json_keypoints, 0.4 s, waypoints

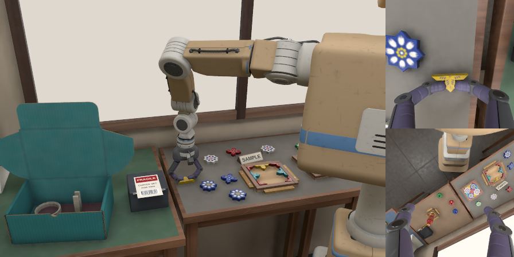R 343 -53 512, 0 0 -100, 0 100 0, 126, tips 0 -74 146, 0 74 147. L 133 597 2, 0 0 -100, -60 80 0, 13, tips 0 16 129, 0 -14 129. Base. Camera -889 173 732, 84 33 -43, 37 -93 1
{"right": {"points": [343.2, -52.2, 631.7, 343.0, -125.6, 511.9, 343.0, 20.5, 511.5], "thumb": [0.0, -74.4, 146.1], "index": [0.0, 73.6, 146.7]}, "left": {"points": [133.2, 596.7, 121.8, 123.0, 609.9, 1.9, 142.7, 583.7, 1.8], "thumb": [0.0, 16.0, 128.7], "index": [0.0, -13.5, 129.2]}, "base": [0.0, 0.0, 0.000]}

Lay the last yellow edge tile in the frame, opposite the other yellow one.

{"right": {"points": [343.1, -52.4, 631.7, 343.0, -125.6, 511.8, 343.0, 20.5, 511.6]}, "left": {"points": [132.6, 596.4, 142.0, 126.2, 604.5, 22.1, 138.3, 588.5, 22.0], "thumb": [0.0, 11.0, 127.8], "index": [0.0, -6.6, 127.3]}, "base": [0.1, 0.1, 0.000]}
